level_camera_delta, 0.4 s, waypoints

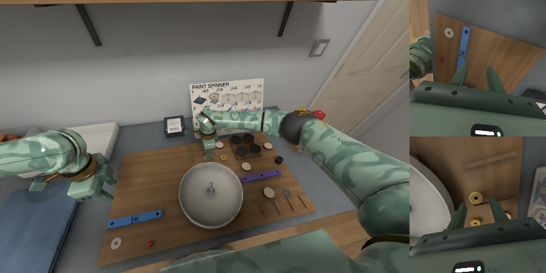R 12 543 401, 0 100 0, -21 0 98, 52. L -299 431 171, 2 100 0, -25 0 97, 42. Base. Head -12 47. Camera 604, 0 73 68, 100 0 0

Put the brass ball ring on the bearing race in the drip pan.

R500500500500500500500 L480503497500506501500 B500500500
